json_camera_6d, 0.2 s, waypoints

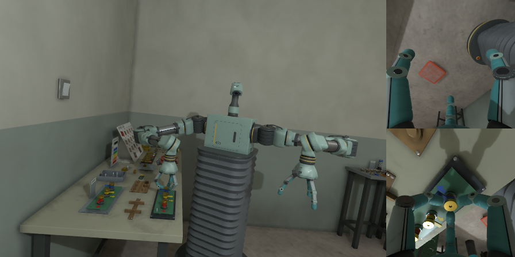R -138 312 1110, -11 99 12, 96 8 28, 30, tips 0 -23 133, 20 12 132, -20 11 132. L 461 294 918, -12 99 11, -92 -15 37, 142, tips 0 82 147, 71 -41 147, -71 -41 147. Base. Camera 488, 11 -99 -11
{"right": {"position": [-0.138, 0.312, 1.110], "rotation": [-0.271, -0.143, 0.952, 0.956, 0.076, 0.283], "gripper": 0.030, "thumb": [0.000, -0.023, 0.133], "index": [0.020, 0.012, 0.132], "middle": [-0.020, 0.011, 0.132]}, "left": {"position": [0.461, 0.294, 0.918], "rotation": [-0.379, 0.057, -0.924, -0.918, -0.149, 0.367], "gripper": 0.142, "thumb": [0.000, 0.082, 0.147], "index": [0.071, -0.041, 0.147], "middle": [-0.071, -0.041, 0.147]}, "base": [0.000, 0.000, 0.000]}

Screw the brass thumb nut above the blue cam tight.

{"right": {"position": [-0.137, 0.312, 1.110], "rotation": [-0.781, -0.164, 0.603, 0.614, -0.019, 0.789], "gripper": 0.030, "thumb": [0.000, -0.023, 0.133], "index": [0.020, 0.012, 0.132], "middle": [-0.020, 0.011, 0.132]}, "left": {"position": [0.461, 0.294, 0.918], "rotation": [-0.379, 0.057, -0.924, -0.918, -0.148, 0.367], "gripper": 0.142, "thumb": [0.000, 0.082, 0.147], "index": [0.071, -0.041, 0.147], "middle": [-0.071, -0.041, 0.147]}, "base": [0.000, 0.000, 0.000]}
